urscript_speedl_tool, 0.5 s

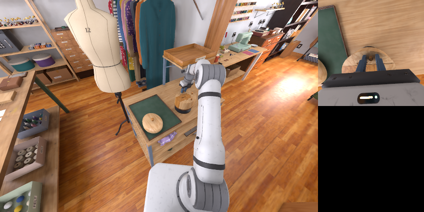R 218 600 742, -8 98 15, 88 0 47, 26. Camera 757, 0 73 68, 100 0 0

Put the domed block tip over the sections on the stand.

speedl(in_tool([-0.016, -0.082, -0.049, -0.03, -0.04, 0.09]), a=5)
rq_move(146)
